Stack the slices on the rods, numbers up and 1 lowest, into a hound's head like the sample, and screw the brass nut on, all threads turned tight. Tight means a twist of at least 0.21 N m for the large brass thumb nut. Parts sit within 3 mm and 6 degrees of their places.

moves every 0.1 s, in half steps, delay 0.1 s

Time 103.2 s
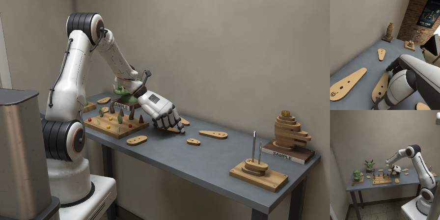C521 R505657627524593529578500437091t521490677i521642678m509562605r486558593l470556585e440539545

R501506498
Rt500502501i500498501l500500499
Rt500506501i500494501m500500496r500500496l500500496
Rl501500496
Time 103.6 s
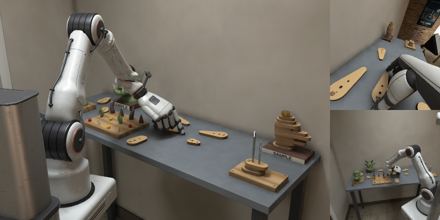C521 R506658627523593529578500437091t522490677i521642678m509562605r486558593l470556584e440539545

Rm500500495r500500496l501501496
Rt499506502i500494502m500500495r500500496l501501496
R498500499t499509502i500491502r500501496
R499498497i500491502m500500496r500501496l500501497
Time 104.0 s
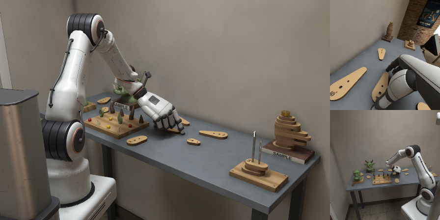C521 R505658627524593529578500437086t522493678i521638679m509562598r486558587l470557578e440539545

Rm500500496r500501496l500501497
Rt500507501i500495501m500500496r500501496l500501497
Rm500500496r500501496l500501497
Rm500501496l500501497
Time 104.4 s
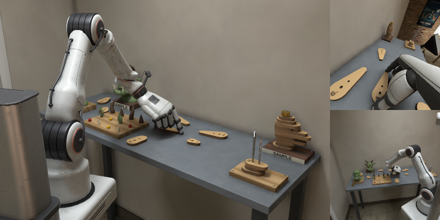C521 R505657627523593529578500437081t522496678i522634680m509562593r486559582l469558575e440539545

R501502498r499502498
Rm500502498
Rt499509502i500494501m500501499
Rt500512502i500491501
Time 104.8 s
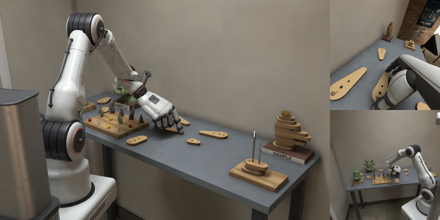C521 R505657627523593529578500437081t522496678i521633680m509564589r485560580l469559572e440539545

R499500497i500490501
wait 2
Rt499514502i500488502
R501502498t499517502i500485502
Ri501485502
hold
Rt500517502
hold
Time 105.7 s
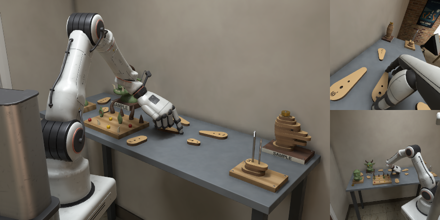C521 R505657627523593529578500437079t522498678i522632680m509564589r485560580l469559572e440539545

Rt500520502i501482502
Rt500522502i501480502
R499500497t500523502
Ri500479502
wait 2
R501494498t500517502i501484502r500501499
R501488498t500514502i501487502
R501480498t500511501i501490501
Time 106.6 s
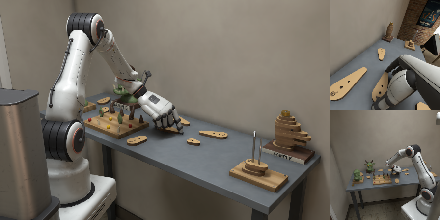C521 R506656627523593529578500437079t522498678i522633680m509564589r486561579l469559572e440539544

R499478497t500509501i500491501
R499476497t500508501i500492501
R501472498
R504466498501500498500t500507501i500493501
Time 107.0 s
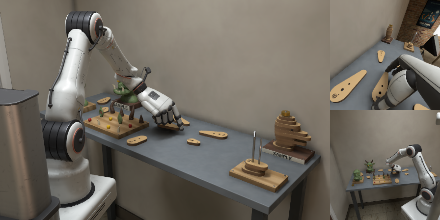C521 R506651627524593529578500437080t522498678i522633680m509564589r486561579l469559572e439537542

R505462496502500497500
R506454495506500495500
R509446494510500492500i500494501
R515436493514502487500
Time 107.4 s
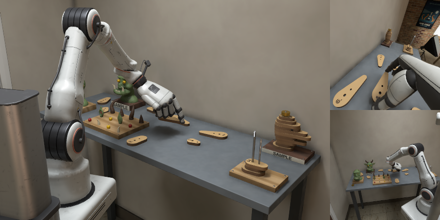C521 R507641627527590533578500437080t522497678i522633680m509564589r486561579l469559572e438533537

R518428491517502485500t501506501
R524416487525500481500
R532404478531500476500
R541400465534502472500
